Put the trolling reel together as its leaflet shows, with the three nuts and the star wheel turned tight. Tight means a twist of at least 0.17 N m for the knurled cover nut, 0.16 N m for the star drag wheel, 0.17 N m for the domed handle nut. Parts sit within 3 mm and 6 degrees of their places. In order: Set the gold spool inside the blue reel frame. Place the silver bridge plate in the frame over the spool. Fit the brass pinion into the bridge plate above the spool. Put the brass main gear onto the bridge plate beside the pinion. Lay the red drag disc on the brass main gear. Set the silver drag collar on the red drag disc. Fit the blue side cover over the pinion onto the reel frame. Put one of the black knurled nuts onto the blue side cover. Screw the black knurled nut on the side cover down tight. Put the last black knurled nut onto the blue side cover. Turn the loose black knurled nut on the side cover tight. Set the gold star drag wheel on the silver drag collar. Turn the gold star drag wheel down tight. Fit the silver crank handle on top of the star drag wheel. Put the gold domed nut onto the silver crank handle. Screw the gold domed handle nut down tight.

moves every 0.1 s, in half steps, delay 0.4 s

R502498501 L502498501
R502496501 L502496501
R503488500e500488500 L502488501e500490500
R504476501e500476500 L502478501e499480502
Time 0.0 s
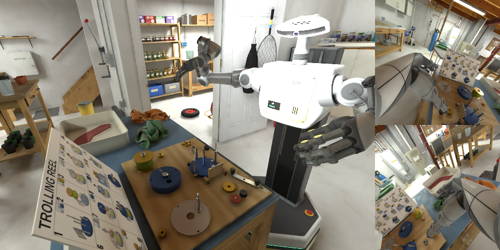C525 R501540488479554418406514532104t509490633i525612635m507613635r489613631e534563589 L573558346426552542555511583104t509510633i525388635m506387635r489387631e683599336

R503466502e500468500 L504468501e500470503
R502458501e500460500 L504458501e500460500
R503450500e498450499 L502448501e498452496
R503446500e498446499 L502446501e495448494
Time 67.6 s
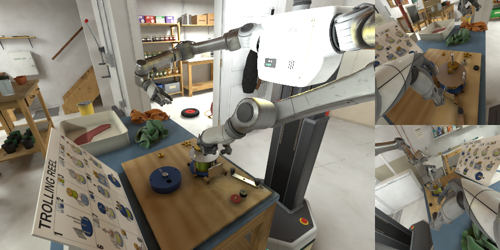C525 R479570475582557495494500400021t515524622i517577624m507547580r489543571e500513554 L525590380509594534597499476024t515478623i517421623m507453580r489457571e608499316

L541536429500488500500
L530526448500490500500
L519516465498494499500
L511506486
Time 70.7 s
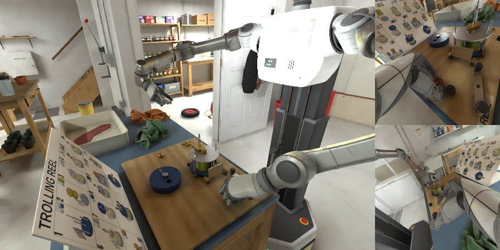C525 R479570475582557495494500400021t515524622i517577624m507547580r489543571e500513554 L538616357504594535600498494013t516470623i518428624m506453580r489457572e630519314

L501486503t501484495m500500497r500500497
L499472506t501485495m500500497r500500497
L493456519500502500500t501485495m500500497r500500497
L483446534500506500500t501485495m500500497r500499497
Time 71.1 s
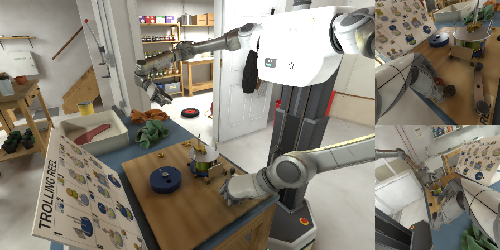C525 R479570475582557495494500400021t515524622i517577624m507547580r489543571e500513554 L538616357504594535600498494013t516470623i518428624m507453576r489457569e630519314

L473444551500508500500t501485495i503515494m500500497r500499497e453464500
L466444566500510500500t501485495m500500497r500499497
L465446572500512500500t501485495m500500497
L464446574500512500500t501485495m500499498r500499498
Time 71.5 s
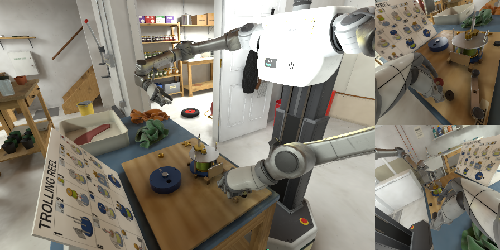C525 R479570475582557495494500400021t515524622i517577624m507547580r489543571e500513554 L536609359504594535600499493013t516470623i518428624m507453573r489456565e630515313

L465446572500510500500t501485495m500499498
L464446569500510500500t501485495m500499499r500498499
L464446569500512500500t501485495
L463446571500512500500t501485495
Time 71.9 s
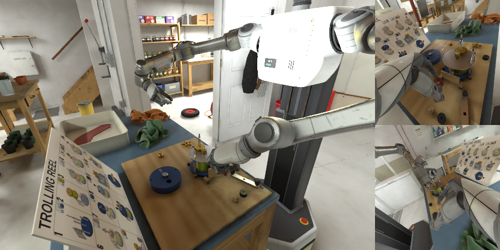C525 R479570475582557495494500400021t515524622i517577624m507547580r489543571e500513554 L529597374507594534599498485013t516470623i519429624m507453569r489455561e620509314

L465446572500510500500t501485495
L466450570500510500500t501485495
L468462565500510500500t501485495e431470531
L473476556499510502500t501485495
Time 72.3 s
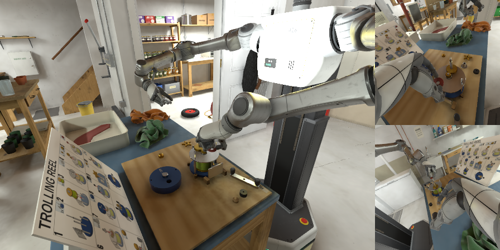C525 R479570475582557495494500400021t515524622i517577624m507547580r489543571e500513554 L521586389510594533597498477014t516470623i519429624m507452568r489453560e607504316

L483498534t501485495
L496516513t501485495
L502514501502500501500t501485495
Lt501485495
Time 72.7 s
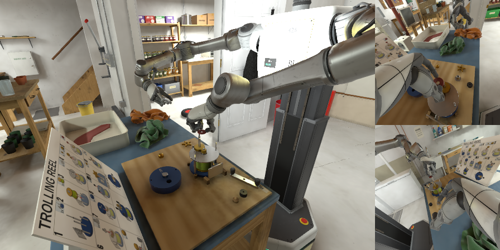C525 R479570475582557495494500400021t515524622i517577624m507547580r489543571e500513554 L513577404512594532595498469014t516470623i519429624m507452568r489453560e593498322

Lt501485495
Lt501485495
Lt501485495
Lt501485495
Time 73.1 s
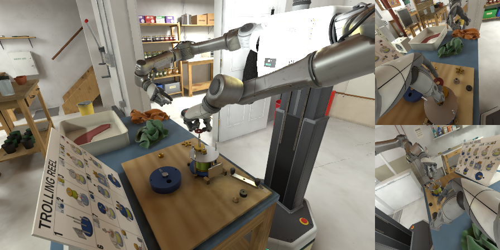C525 R479570475582557495494500400021t515524622i517577624m507547580r489543571e500513554 L511579407513594532595498468014t516470623i519429624m507452568r489453560e589500325

Lt501485495
Lt502485495
Lt502485495
L505498498t502485495
Lt502485495
Lt502485495
Lt502485495
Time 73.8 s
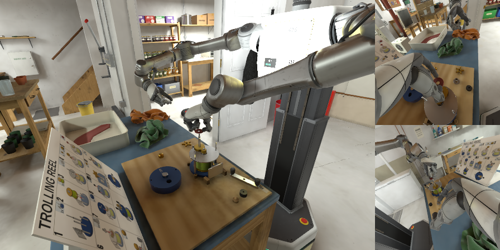C525 R479570475582557495494500400021t515524622i517577624m507547580r489543571e500513554 L511579407512594532595498468014t516470623i519429624m507452568r489453560e589500325

Lt502485495
L503502499498500499500t502485495
L502510501496500498500t502485495
L502514501t502485495
L502516501t502485495
L503516499t502485495
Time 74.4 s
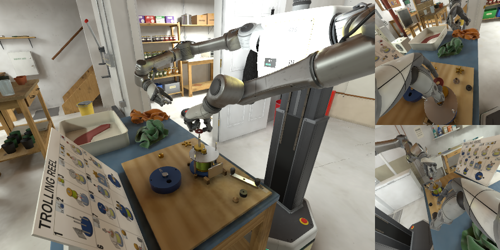C525 R479570475582557495494500400021t515524622i517577624m507547580r489543571e500513554 L511579407513594532595498468014t516470623i519429624m507452568r489453560e589500324

L504516497t502485495
L504512500
L504506500
hold
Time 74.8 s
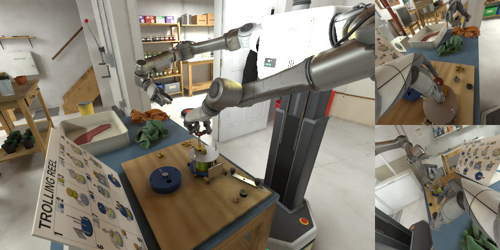C525 R479570475582557495494500400021t515524622i517577624m507547580r489543571e500513554 L511582407513594530595497468014t516470623i519429624m507452568r489453560e588501325

hold
L502498501
hold
hold
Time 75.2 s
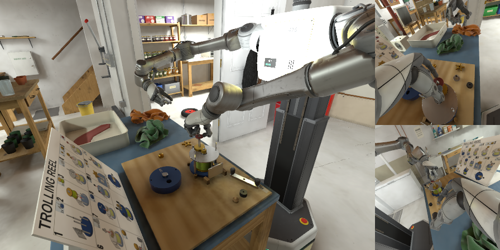C525 R479570475582557495494500400021t515524622i517577624m507547580r489543571e500513554 L511585407513594530595497468014t516470623i519429624m507452568r489453560e588504325

L504512500
L504528500499500502500
L503542499
L503546499499500502500
L504536500
L502520501t501488496i501512495
L502508501t500496499i500504499
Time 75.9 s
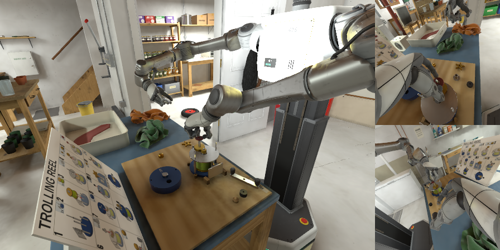C525 R479570475582557495494500400021t515524622i517577624m507547580r489543571e500513554 L511588407513594530595497468014t516470623i519429624m507452568r489453560e588507326

L504504500t500501500i500499500
hold
Lt500502500
Lt500503500i500497500m500501503r500501502
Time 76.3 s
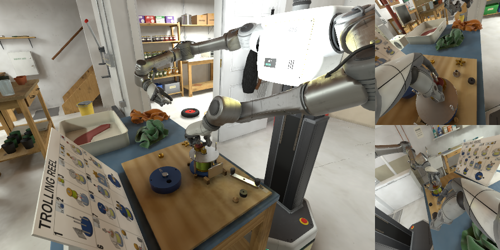C525 R479570475582557495494500400021t515524622i517577624m507547580r489543571e500513554 L511596407513595530595498468014t516470623i518429624m507452568r489453560e589514327

Lt499504500i499495500m500501506r500502506
L503498499i499496500m500500506r500503507
Lm500500507r500502507
L503496499m500500506r500501505
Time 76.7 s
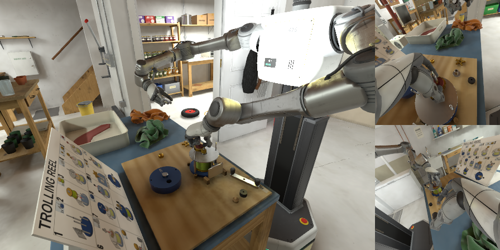C525 R479570475582557495494500400021t515524622i517577624m507547580r489543571e500513554 L511596407512595530595498468015t516471623i518428624m507452568r489453560e589515327

L503486499m500501505r500500504
L503470499
L503448504m500500502r500500501e490454497
L502432510497498501500t500498500i500502500e487444498
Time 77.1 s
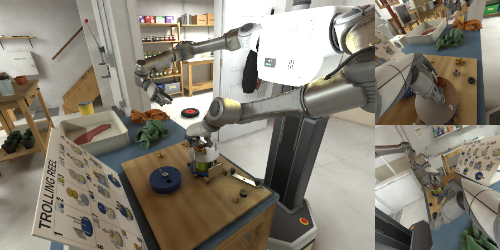C525 R479570475582557495494500400021t515524622i517577624m507547580r489543571e500513554 L511596407512595530595498468021t515475623i517423624m507452574r489456567e589515327

L500444527495492502500e483478507
L497468543490484502500t501494498i501506498m500500499r500500499
L494496557488476503500t500497500i500502500m499500500r500500501
L493516565485472504500t500495499i500504499m500500499r500500499
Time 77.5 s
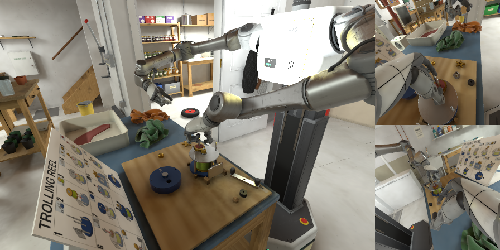C525 R479570475582557495494500400021t515524622i517577624m507547580r489543571e500513554 L511590407512595530595498468021t515475623i517423624m507453580r489456571e588510326

L493538559487476505500t500501501i500499501m500500501r500500501
L494554548489482504500t500501500
L498570530493488501500e479566543
L501580516497496501500e494558530
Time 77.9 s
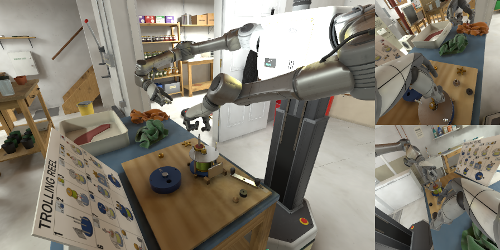C525 R479570475582557495494500400021t515524622i517577624m507547580r489543571e500513554 L510583415508597524598498479014t516471622i518428623m507453580r489456571e584511329

L501566507
L504544502
L504520500
L503506499
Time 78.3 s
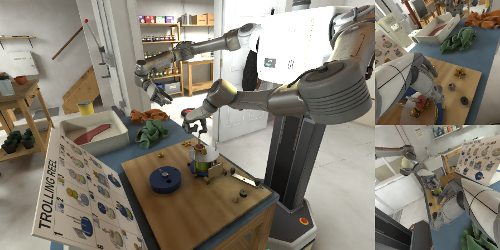C525 R479570475582557495494500400021t515524622i517577624m507547580r489543571e500513554 L508594426503598517600498494015t516471622i518427624m507453580r489456572e577527340

hold
hold
L498510508
L493524514
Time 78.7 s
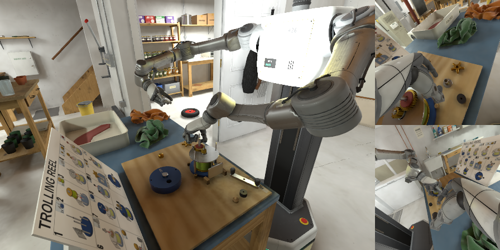C525 R479570475582557495494500400021t515524622i517577624m507547580r489543571e500513554 L508605427503598517600498494015t516471622i518427624m507453580r489456572e578534342

L493536519
L494540517502498501500t500499500i500502500
L497536512t501495500i500505500
L500530504e497516514
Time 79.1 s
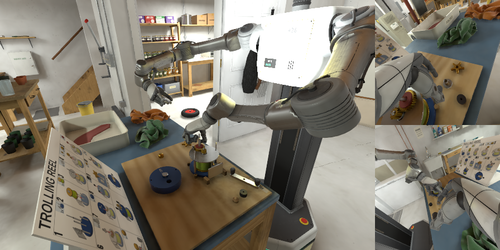C525 R479570475582557495494500400021t515524622i517577624m507547580r489543571e500513554 L507606427503599517600498494015t516471622i518427624m507453580r489456572e577535343

L502516501t501495500i501505500e496504509
Lt501496500i501505500e498502504
L503498499500500500500t501496500i501505500
Lt501496500i500505500
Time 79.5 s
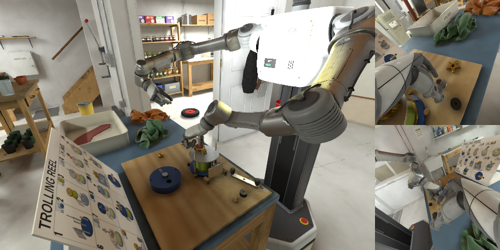C525 R479570475582557495494500400021t515524622i517577624m507547580r489543571e500513554 L506614431503598518600498494013t516470622i518429624m507453580r489456572e577542348

Lt500499500i500501499
Lt500496498i500505497m500500498r500500498
Lt501492497i502509495m500500496r500500497
Lt501489496i502512495r500500497
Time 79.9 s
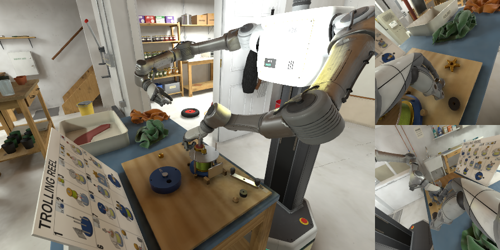C525 R479570475582557495494500400021t515524622i517577624m507547580r489543571e500513554 L505617431503598518600498494004t517464622i519434624m507453580r489456572e577543349

L503496499t501489497m500500497r500500497
L503482499t500489497m500500497r500500497
L503464499t501489496m500500497r500500497
L502440501t501489496m500500497r500500497
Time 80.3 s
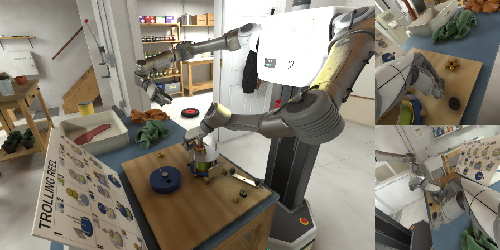C525 R479570475582557495494500400021t515524622i517577624m507547580r489543571e500513554 L505617431503598518600498494002t517463622i519436623m507453577r489456569e577543349

L503418499t501489496m500500497r500499497
L506406487500504500500t501489496m500500497r500499497e485428472
L509402473500508500500t501489496m500500497r500499497e494414462
L512410452500514500500t501489496m500500497e511408450
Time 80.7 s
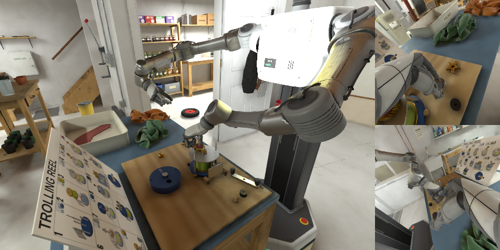C525 R479570475582557495494500400021t515524622i517577624m507547580r489543571e500513554 L505612431503598518600498494002t517463622i519436623m507453574r489456566e576541348

L518420435498520499500t501489496m500499497r500499498
L520428427499524497500t501489496
L518432426501524498500t501489496m500499499r500498499
L516446436500520500500t501489496
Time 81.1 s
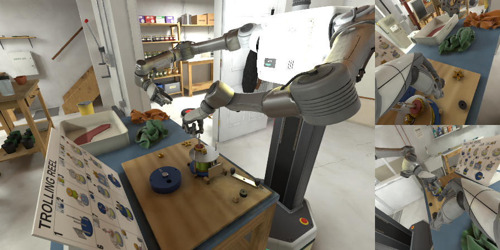C525 R479570475582557495494500400021t515524622i517577624m507547580r489543571e500513554 L506591427503598518600499490002t518463622i519436623m507453570r489455562e575527341

L513466451500516500500t501489496
L509496469501510498500t501489496
L506516483t501489496
L504516493t501489496
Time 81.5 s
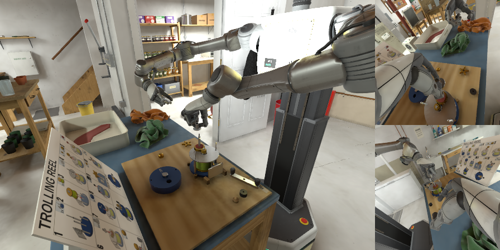C525 R479570475582557495494500400021t515524622i517577624m507547580r489543571e500513554 L510577412506598516597499474003t518463622i519436623m507452568r489453560e583507329

L504506497t501489496
Lt501489496
Lt501489496
Lt500489496
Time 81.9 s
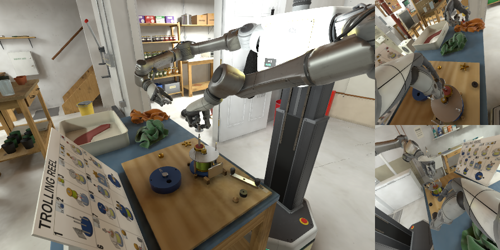C525 R479570475582557495494500400021t515524622i517577624m507547580r489543571e500513554 L511577406508598516595498468003t518463622i519436623m507452568r489453560e588501325

Lt500489496
L503500499499500502500t500489496
L503506499496500503500t500489496
L502512501496500505500t500489496
L502516501t500489496
